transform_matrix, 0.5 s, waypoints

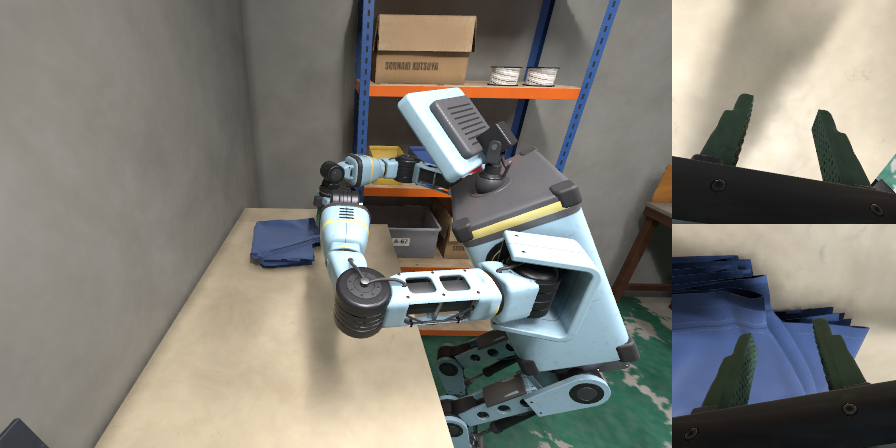R 648 -190 115, 16 14 -98, -66 75 0, 47. L 505 83 149, 11 -18 -98, -84 -55 0, 50. Base. Camera 295 856 676, 24 -86 -45, -96 -28 1
right matrix: -0.737 -0.658 0.157 0.648 -0.643 0.753 0.141 -0.190 -0.210 0.003 -0.978 0.115; gripper: 0.047
left matrix: 0.535 -0.837 0.114 0.505 -0.818 -0.547 -0.180 0.083 0.213 0.003 -0.977 0.149; gripper: 0.050
base: 0.000 0.000 0.000

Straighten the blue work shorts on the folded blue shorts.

right matrix: -0.732 -0.658 0.175 0.648 -0.639 0.753 0.159 -0.191 -0.236 0.004 -0.972 0.135
left matrix: 0.535 -0.837 0.114 0.505 -0.818 -0.547 -0.180 0.083 0.213 0.003 -0.977 0.148; gripper: 0.049
base: 0.001 0.000 0.000
